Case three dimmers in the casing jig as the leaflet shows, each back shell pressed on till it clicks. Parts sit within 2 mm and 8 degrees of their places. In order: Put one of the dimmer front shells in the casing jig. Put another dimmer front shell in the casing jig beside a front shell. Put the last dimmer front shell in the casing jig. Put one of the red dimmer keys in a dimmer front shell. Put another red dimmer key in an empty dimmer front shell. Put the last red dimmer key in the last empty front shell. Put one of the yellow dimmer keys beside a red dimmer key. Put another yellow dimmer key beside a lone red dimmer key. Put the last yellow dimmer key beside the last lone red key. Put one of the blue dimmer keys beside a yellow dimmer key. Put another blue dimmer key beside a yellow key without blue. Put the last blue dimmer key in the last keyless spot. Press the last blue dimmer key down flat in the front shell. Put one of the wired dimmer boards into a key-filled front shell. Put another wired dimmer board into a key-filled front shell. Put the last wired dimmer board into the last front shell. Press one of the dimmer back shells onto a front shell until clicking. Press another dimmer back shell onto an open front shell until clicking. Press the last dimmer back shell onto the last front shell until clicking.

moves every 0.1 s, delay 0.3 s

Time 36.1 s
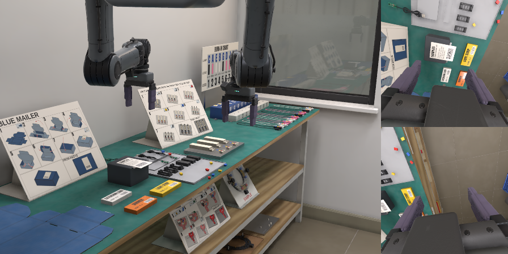C514 R545604674500600500587500450094e544544584 L455598704500600500587500450094e436550616

hold
B501499501
B503496504
B505493508
B508489511
B511486515
B514483519
B517479522
B519476526
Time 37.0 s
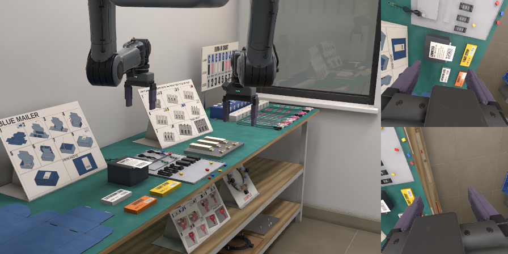C514 R546604676500600500588500452094e547544585 L456598704500600500588500452094e439550615

B522473530
B524470533
B526467535
B529464538
B531462542
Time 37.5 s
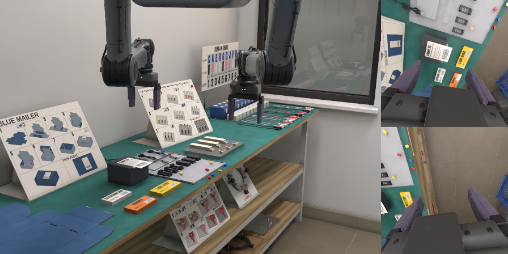C514 R551604683500600500591500459094e561544594 L459598704500600500591500459094e451550614

B533460545
B535458547
B537455549
B539453551
B541451553
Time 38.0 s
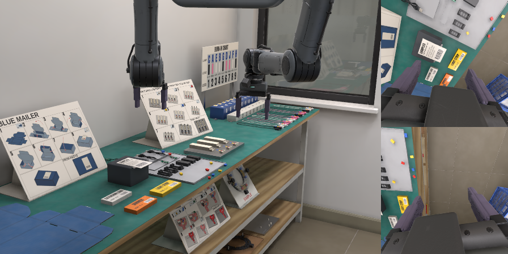C514 R559604697500600500596500473094e583544611 L465598703500600500596500473094e471550613

B542450555
B543449557
B545448559
B546447559
B546446560
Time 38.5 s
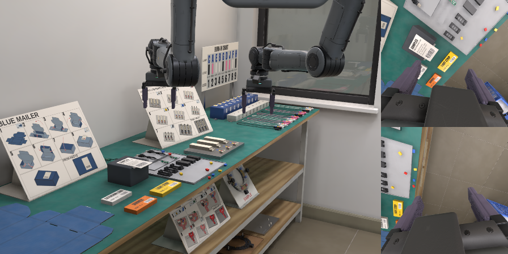C514 R567604719500600500600500495094e608544638 L474598705500600500600500495094e498550618

B546445561
B547445561
B547445562
B547445562
B547444561
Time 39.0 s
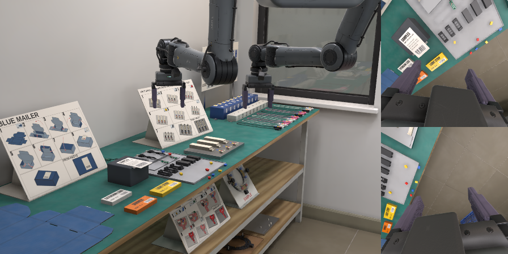C514 R570604744500600500598500519094e628544675 L482598708500600500598500519094e526550629

B547445561
B546446560
B545447559
B544448558
B544448557
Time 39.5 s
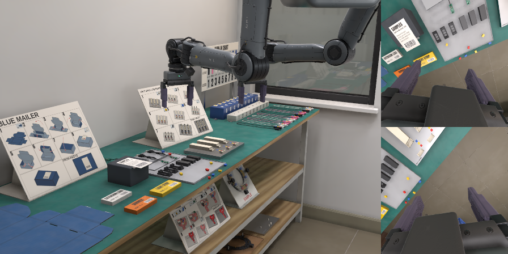C514 R567604769500600500591500542094e640544716 L490598714500600500591500542094e551550647

B542450555
B540452554
B539453552
B538455549
B536457547
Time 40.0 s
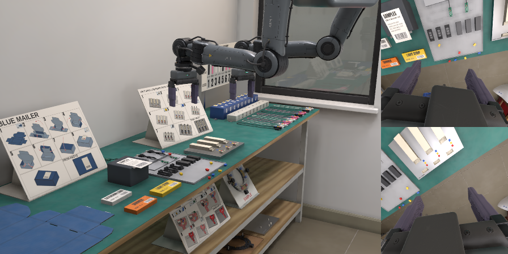C514 R558604792500600500579500561094e641544756 L496598721500600500579500561094e571550670

B533460545
B531462542
B529465538
B526467535
B524470533
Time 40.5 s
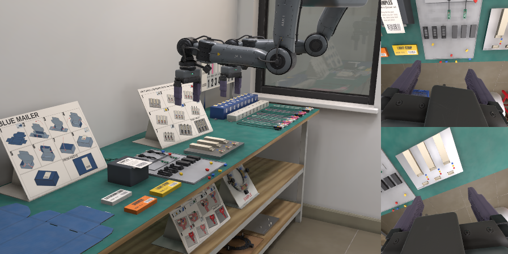C514 R547604809500600500566500575094e635544790 L499598727500600500566500575094e582550691

B522473530
B519476526
B516479522
B514483519
B511486515
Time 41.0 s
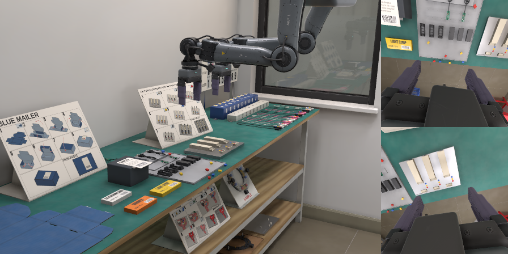C514 R537604820500600500555500583094e627544813 L501598732500600500555500583094e588550708

B508489512
B506492508
B503496504
hold
hold
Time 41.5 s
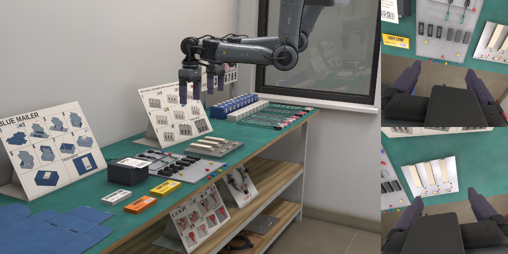C514 R532604824500600500550500587094e622544824 L502598735500600500550500587094e590550716

hold
hold
hold
R513499506 L498502499500500500460
R527498513 L496505499500500500460
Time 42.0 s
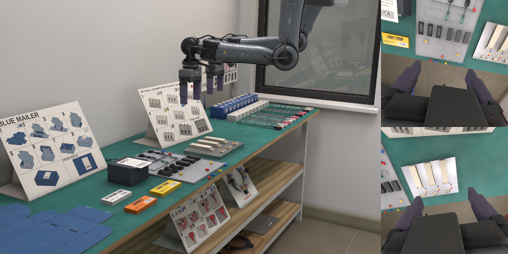C514 R531604825500600500549500587094e622544825 L502598735500600500549500587094e591550717

R541498519 L495508499500500500460
R549496523 L492509498
R553496525 L491509497
R554496525 L491509497500500500460
R553496525 L491509497500500500465
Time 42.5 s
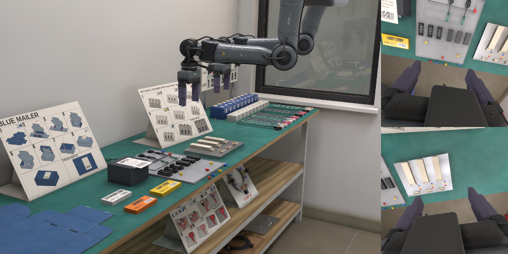C514 R542603830500600500549500587094e633548826 L500600735500600500549500587094e589550718

R553496525 L492510497
R553496525 L492510498
R553496524 L492509498
R553496524 L492509498
R552496524 L491509497500501501500
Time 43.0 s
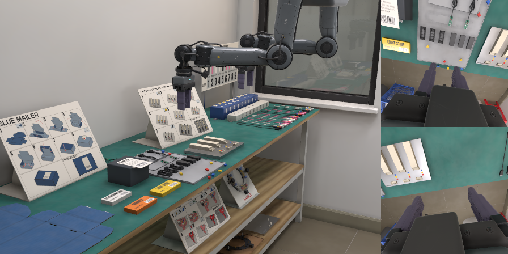C514 R572601844500600500549500587094e660549821 L495605733501600500549500587035e585550719

R549496523 L492508498
R544497521 L493508498
R534498517 L494506498
R524498512 L495504499
R513499506 L497502500
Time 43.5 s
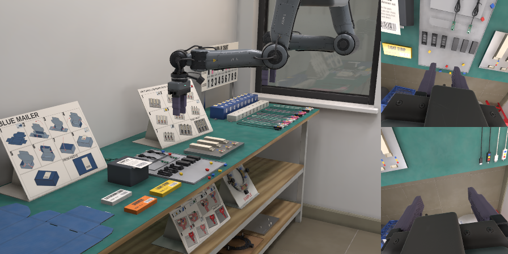C514 R602598857500600500549500587094e676544805 L491610732500600500550500587035e580549719

hold
hold
hold
hold
R500503500e498503499 L500503500e499503500
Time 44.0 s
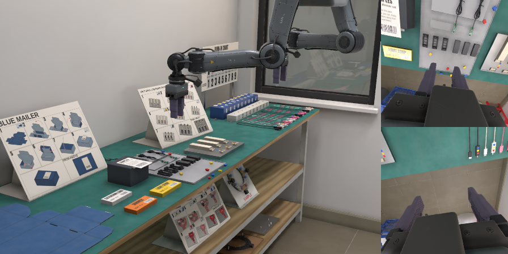C514 R613597862500600500549500587094e676542797 L489612731500600500550500587035e578549719

R500508500e498508499 L500508500e499508500
R499514500e499514500 L500514499e500514500
R500519500e500518501 L500518500e500518500
R500523500e501520501 L500523500e499520500
R500524500e501520501 L500524500e499520500
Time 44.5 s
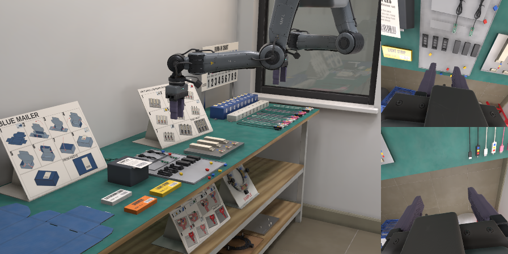C514 R613599862500600500549500587094e676543797 L489614732500600500550500587035e578550719

R500522500e500520500 L500523500e499520500
R500520500e500520500 L500521500e500520500
R500520500e500520500 L500520500e500520500
R500519500e500520500 L500518500e500520500
R500519500e500520500 L500519500e500520500
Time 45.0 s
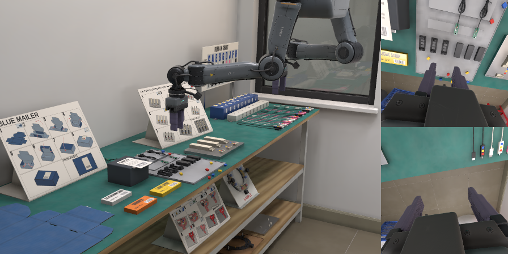C514 R613611862500600500549500587094e676554797 L489627731500600500550500587035e578561719

R500520500e500520500 L500520500e500520500
R500520500e500520500 L500521500e500520500
R500520500e500520500 L500520500e500520500
R500520500e500520500 L500519500e500520500
R500519500e500520500 L500519500e500520500
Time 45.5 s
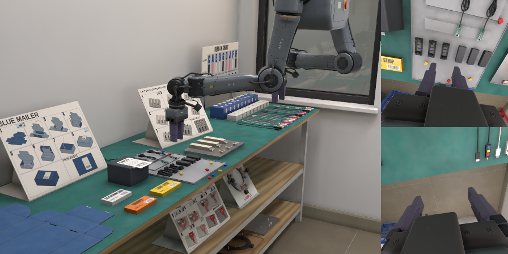C514 R613623862500600500549500587094e676565797 L489638731500600500550500587035e578572719

R500519500e500520500 L500520500e500520500
R500520500e500520500 L500520500e500520500
R500520500e500520500 L500519500e500520500
R500519500e500520500 L500518500e500520500
R500516500e499520499 L500516500e500520500
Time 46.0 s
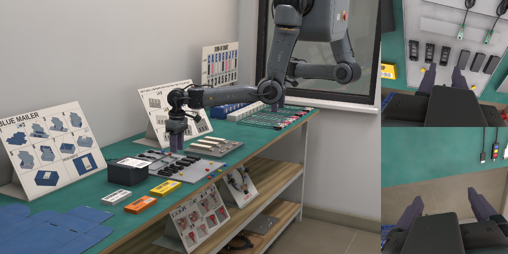C514 R613634862500600500549500587094e676577797 L489649731500600500550500587035e578584719

R500511500e499517499 L501512500e500517500
Re499509499 Le500509500
L500501500
hold
hold
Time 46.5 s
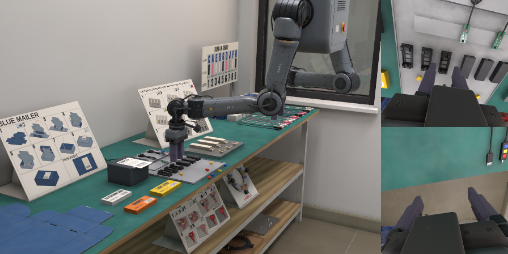C514 R613643862500600500549500587094e676587797 L489658731500600500550500587035e578594719

R500501500
hold
L500506500
L499513500
L499516500
L500517500500500500483
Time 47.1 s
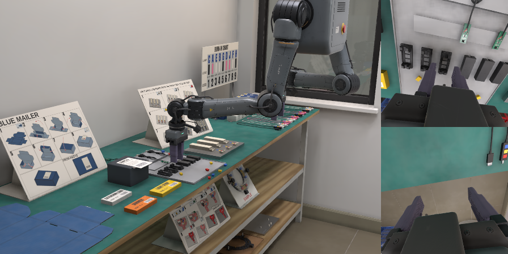C514 R613643862500600500549500587094e676588797 L489659731500600500550500587035e578595719

L500513500
L500506500
hold
L500501500
hold
